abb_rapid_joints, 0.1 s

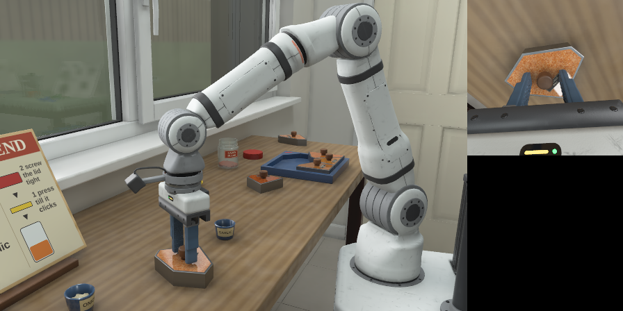R joints -38 18 106 0 57 -11, 442 303 44, 0 0 -100, 76 -66 0, 42. Torso joints 358. Base. Camera 166 983 415, 25 -93 -25, -96 -26 1
MoveAbsJ [-38.3,17.5,105.6,0.0,56.7,-10.7], vmax, fine, tool0;
g_MoveTo 41.8;
Set_torso [358.2];
Set_base [0.0,0.0,0.0];

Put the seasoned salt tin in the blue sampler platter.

g_MoveTo 11.8;
